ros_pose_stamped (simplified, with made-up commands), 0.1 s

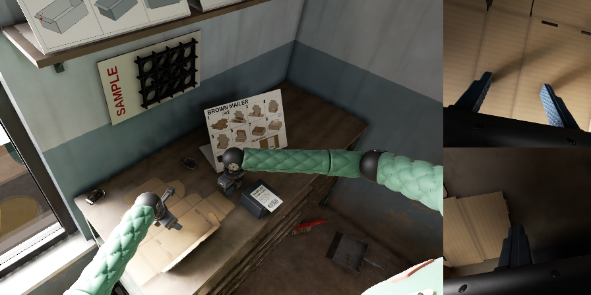R 747 -181 36, 1 0 -100, 18 -98 0, 0. L 770 78 18, 7 -42 -90, -99 -15 0, 72. Base. Camera 199 342 1026, 55 -46 -69, -59 -81 7
right_pose: {position: {x: 0.7469, y: -0.1812, z: 0.0361}, orientation: {x: -0.996, y: -0.088, z: -0.003, w: 0.002}}
right_gripper: {position: 0.0000}
left_pose: {position: {x: 0.7699, y: 0.0777, z: 0.0176}, orientation: {x: 0.741, y: -0.635, z: 0.166, w: 0.141}}
left_gripper: {position: 0.0717}
base: {forward: 0.0000, left: 0.0000, turn_left: 0.000}

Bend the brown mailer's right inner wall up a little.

right_pose: {position: {x: 0.7494, y: -0.1855, z: 0.0175}, orientation: {x: -0.997, y: -0.082, z: 0.000, w: -0.003}}
left_pose: {position: {x: 0.7670, y: 0.0763, z: 0.0051}, orientation: {x: 0.741, y: -0.636, z: 0.164, w: 0.141}}
left_gripper: {position: 0.0720}
base: {forward: 0.0000, left: -0.0001, turn_left: 0.000}
